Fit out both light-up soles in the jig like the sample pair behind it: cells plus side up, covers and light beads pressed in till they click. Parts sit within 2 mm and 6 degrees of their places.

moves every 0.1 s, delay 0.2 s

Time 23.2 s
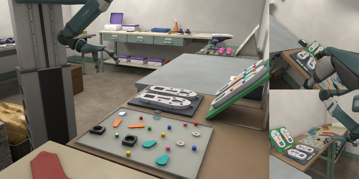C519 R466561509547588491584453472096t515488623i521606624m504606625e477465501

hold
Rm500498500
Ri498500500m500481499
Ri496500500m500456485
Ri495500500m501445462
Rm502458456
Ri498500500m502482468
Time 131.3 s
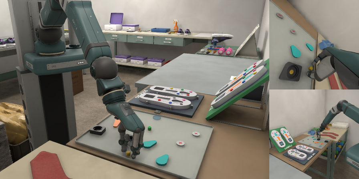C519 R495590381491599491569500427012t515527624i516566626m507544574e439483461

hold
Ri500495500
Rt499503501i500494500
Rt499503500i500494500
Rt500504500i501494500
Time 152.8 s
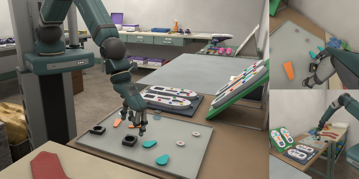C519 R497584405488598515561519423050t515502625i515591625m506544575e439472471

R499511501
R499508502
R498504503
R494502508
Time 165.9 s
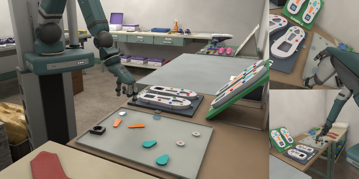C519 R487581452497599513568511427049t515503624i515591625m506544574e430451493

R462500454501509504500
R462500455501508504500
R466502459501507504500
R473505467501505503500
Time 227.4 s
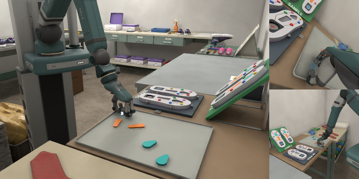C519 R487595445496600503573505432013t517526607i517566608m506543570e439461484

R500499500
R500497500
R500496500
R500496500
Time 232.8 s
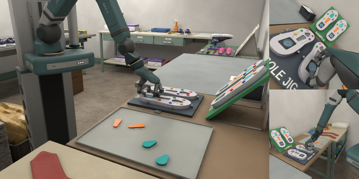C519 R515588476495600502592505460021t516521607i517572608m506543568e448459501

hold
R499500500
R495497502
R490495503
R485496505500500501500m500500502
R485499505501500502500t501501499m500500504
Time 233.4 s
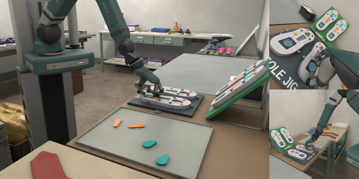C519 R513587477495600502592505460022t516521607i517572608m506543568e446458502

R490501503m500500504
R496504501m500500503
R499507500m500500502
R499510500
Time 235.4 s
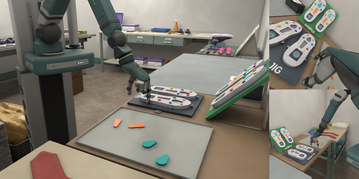C519 R501581457490599507582512444050t516503625i516592627m506543575e437454496

R479500445502511503500
R479501445502511503500
R481504449502510502500
R485510461501507501500
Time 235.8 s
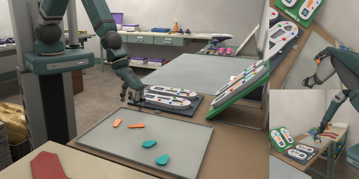C519 R494581435488598512571517431050t516502625i516591625m506543575e436458486

R489514475500505501500
R494511487
hold
hold
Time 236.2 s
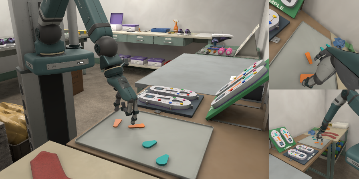C519 R490585424487598515565519426050t515502625i516591625m506543575e436462479

hold
R500500500500500500500
hold
R500501500
R500506501
R500511501
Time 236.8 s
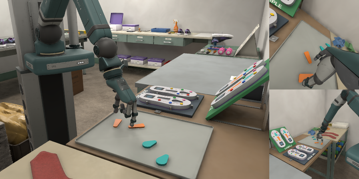C519 R489586424487598514565519426050t515502625i516591625m506543575e436463479

R499510502
R498505504
R496502510500499500500
R494500516
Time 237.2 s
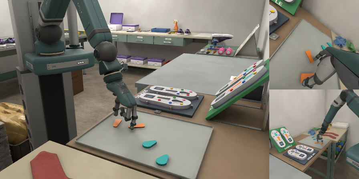C519 R489589425488598514565519426050t515502625i516591625m506543575e437464478

R495500520500498500500
R498500522500497500500
R503501522500496500500
R505500518500496500500
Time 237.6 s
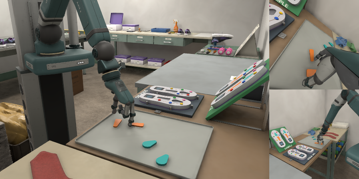C519 R487589432487598514567519428050t515502625i515592625m506543575e436461481

R504500511
R502499504
R500494500
R500490499
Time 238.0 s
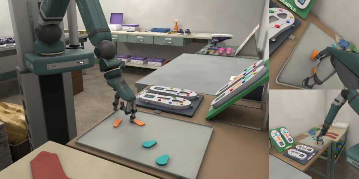C519 R489589437487598513569519431050t515502625i515592625m506543575e437460483

R499492500
R500496500
hold
hold
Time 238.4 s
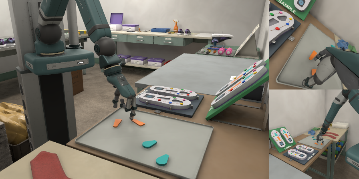C519 R488586437487598513569519430050t515502625i515592625m506543575e435458485

R507500495499501498500t500502499i500495496
R515501491498502496500t500507493i500494493
R524502486496503493500t500509489i500495492
R528503483495503491500t500503493i500496492
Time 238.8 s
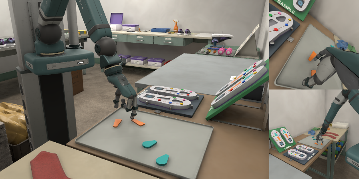C519 R491586435489599512569516429044t516505623i516586622m506543575e436460484

R523508485495503492500t499503493i499497494
R516513490497502494500t500506498i500494499m500500499
R508510495t500502496i500500498m500501500
hold
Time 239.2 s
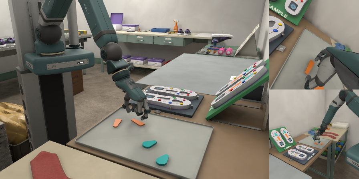C519 R501589429500600507567505426035t515512614i515581614m506543574e441465481

hold
Ri500501500
hold
Rm500499500
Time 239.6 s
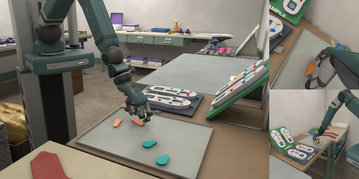C519 R502590429501600506567504426035t516512611i515582613m506544575e442466480

R500501500
R500505500
R499509500
R499511500
R499510500
hold
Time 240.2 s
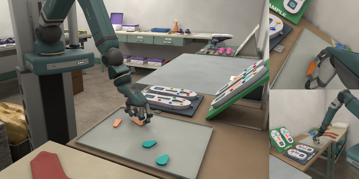C519 R502593429501600506567504426035t516512611i515582613m506543575e443467479

hold
hold
Rt501505495i501495495
hold
Ri500495496
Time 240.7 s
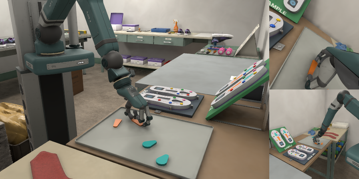C519 R502594429501600506567503426035t516513611i515582612m506543575e443468479

Rt499500502i500498502m500500499
R500500500t498502502i500495501m500500497
Rt499503502
Rt500504498i501496498m500500497
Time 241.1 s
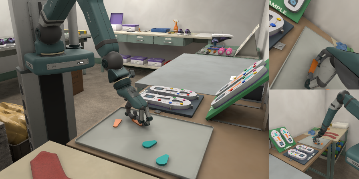C519 R502594429501600506567504426031t516515609i516579609m506543574e443468479

Rt500504498m500500497
hold
R500500500i500495499
R500496500t500505499m500501498
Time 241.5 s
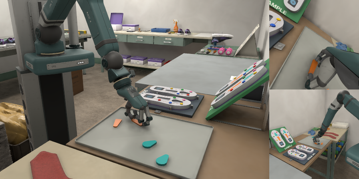C519 R502595429501600506567504426031t516515609i516579608m506543570e443468479

R501490501
R503479505500499500500t500507499i501494499m500501498
R507472511500498500500
R516476523500494500500t500508498i501492498m500500498
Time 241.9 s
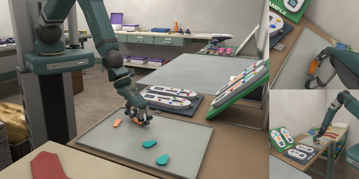C519 R502592429501600506567504426032t516515608i516579608m506544568e442466480

R524486535500491500500
R529494542500489500500t501509498i501491498m500500497
R531498545500489500500
R531500546500489500500
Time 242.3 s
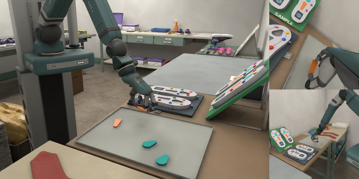C519 R509584439500600506574504433032t516515608i516579608m506544566e443461488

R532500546500489500500
R531501546500489500500
R530501544500490499500
R524504536500492499500
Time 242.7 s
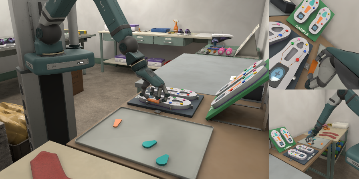C519 R521584457499600506584504445032t516515608i516579609m506544564e448462495

R517506527500494500500
R510505515t500510498i501490498m500501499
R504502506500499500500
hold
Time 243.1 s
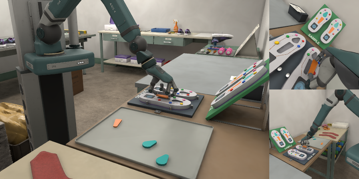C519 R529585470499600505589504455032t516515608i516579609m506545564e452464499

hold
hold
R500502500500501499500
R500503500501502498500
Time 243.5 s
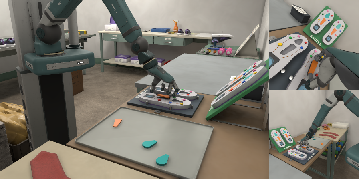C519 R530586471499600506589504455032t516515608i516579609m506545563e452464500

R500504500
R500503500500501499500
R500504499
R499504499
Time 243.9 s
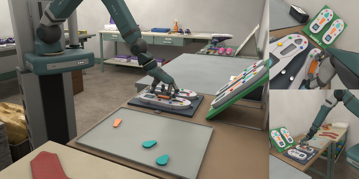C519 R530587471501600506588502453032t516515608i516579609m506545563e453464499

hold
hold
R500500500
hold
hold
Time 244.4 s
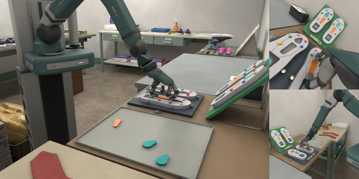C519 R530588471501600506588502453032t516515608i516579609m506545563e453465499

Rt500505499i501495499
Rt500499500i500499500
Rt500498503i500502503
Rt500497504i500503505
hold
Rt499498503
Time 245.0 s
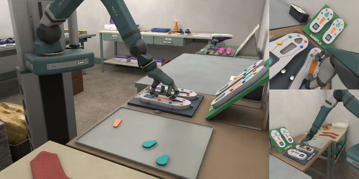C519 R530588471501600506588502453033t516514610i516579611m506545563e453465499

Rt499498502i499504502
Rt499497502i499505502
hold
Ri499505502
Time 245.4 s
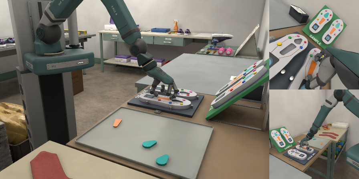C519 R530587471502600506588501453035t515513613i516580613m506545563e453464499

R499501500t498497501i499506502
R499494501t498496501
R500491500t500497501
Rt501500500i500501500m500499503
Rt501501499i500498499m500499506
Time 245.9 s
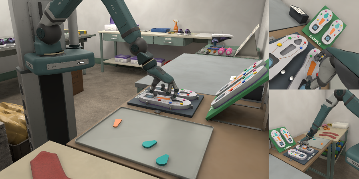C519 R530585471501600506588502453041t514509614i515585615m506545563e452463500

hold
Ri500498499m500500506
R499496497t501496507i501506510m500499505
R497490492500501501500t500492511i501505511m500499505
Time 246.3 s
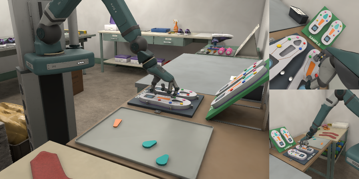C519 R530584471501600506588502453038t515511613i515583614m506544569e451463500

R492488481500503502500t498494509
R486492467501506503500t500497504i500502502
R482497456501508503500t501499501
R481500452501508503500
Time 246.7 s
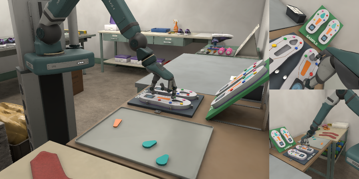C519 R527581464499600506586504449048t514503624i515590625m506543574e449461498

R480500451501508504500
R480500451501508504500t499499500
R480500450501508504500
R480500450501508504500
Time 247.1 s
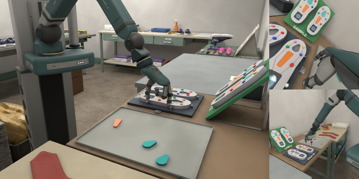C519 R520581445495600508579509440050t516502624i515591625m506543574e446463490

R480500451501507504500
R480500451501507503500
R480501452501507503500
R480503453501506503500
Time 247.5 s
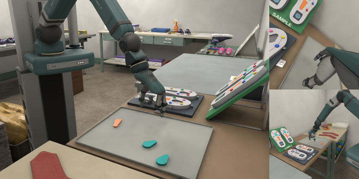C519 R512581425490599511572515432050t515502624i515591625m506543574e444467481

R483507461501505503500
R488512472501504502500
R493512484
R496507493
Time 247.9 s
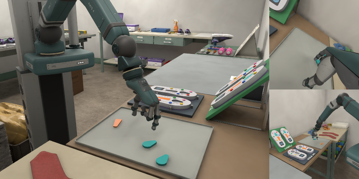C519 R506583409488598514566519427050t515502624i515591625m506543574e443473473

hold
hold
R500500500
hold
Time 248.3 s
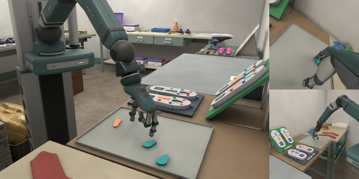C519 R505585408487598514565519427050t515502624i515591625m506543574e443474471

hold
R500506500
R500512500
R501511499
R503505498
R508502493
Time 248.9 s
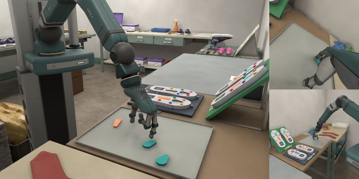C519 R505588408487598514565519427050t515502624i515591625m506543574e444476470

R512501488
R512500482
R509500479500501500500
R505500478500502500500
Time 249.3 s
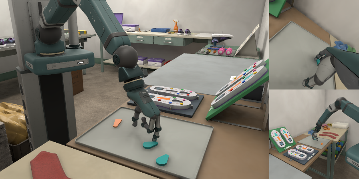C519 R508589404487598514565519427049t515502624i515590625m506543574e446481468

R501500480500502500500
R499500487500502500500
hold
hold
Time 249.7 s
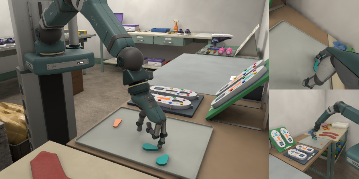C519 R510589396488598514564519425050t515502624i515591625m506543574e446486465

hold
R498500501
R497500502
R495500497500501500500
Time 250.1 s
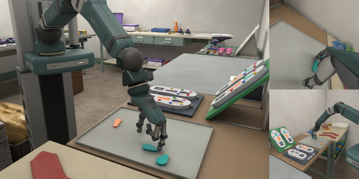C519 R510589395488598515563519425050t515502624i515591625m506543574e446486465

R495500490
R496501491500501500500
R499500496
R500494500
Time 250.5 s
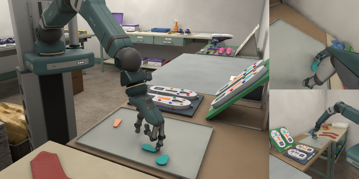C519 R508589393488598515562519424050t515502624i515591625m506543574e445487464

R500490501
R500491501
hold
hold
